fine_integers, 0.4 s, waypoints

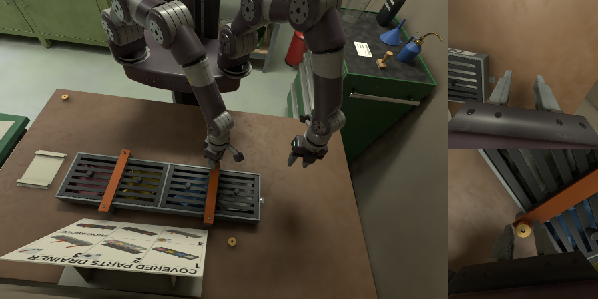R 362 162 74, 1 0 -100, 91 -42 1, 37. L 370 445 146, 0 0 -100, 0 100 0, 42. Base. Camera 770 166 812, -53 3 -85, -8 99 8
36171,16187,7390,26413,16957,83,3750,37024,44471,14581,-77,-31405,19,4210,0,0,0

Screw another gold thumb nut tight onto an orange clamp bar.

36164,16187,7403,20167,24067,52,3750,37018,44479,14584,-76,-31405,-2,4210,5,5,-1
